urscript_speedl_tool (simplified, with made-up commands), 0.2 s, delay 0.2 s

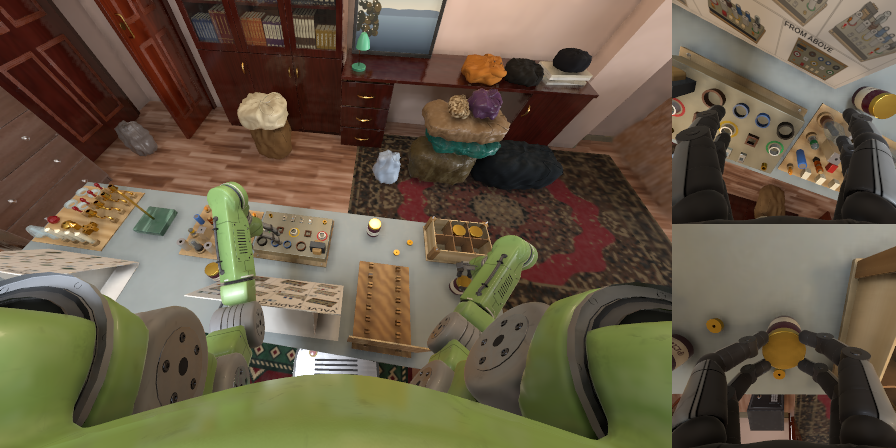R 465 793 243, -1 100 0, 12 0 99, 32, tips 19 -24 146, 18 24 146, -18 24 146, -18 -24 146. L -276 708 355, 0 100 0, -95 0 -31, 126, tips 18 74 147, 18 -74 147, -18 -74 147, -18 74 147. Base. Camera 874, 0 85 52, 100 0 0

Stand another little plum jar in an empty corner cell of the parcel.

right: speedl(in_tool([0.002, -0.002, -0.005, 0.00, 0.00, 0.00]), a=5)
right: rq_move(220)
right: set_thumb([0.001, 0.011, -0.004])
right: set_index([0.000, -0.018, -0.011])
right: set_middle([0.000, -0.016, -0.009])
right: set_ring([0.000, 0.017, -0.007])
left: speedl(in_tool([0.000, 0.000, 0.000, 0.00, 0.00, 0.00]), a=5)
left: rq_move(0)
left: set_thumb([0.000, 0.000, 0.000])
left: set_index([0.000, 0.000, 0.000])
left: set_middle([0.000, 0.000, 0.000])
left: set_ring([0.000, 0.000, 0.000])
set_base([0.000, 0.000, 0.00])
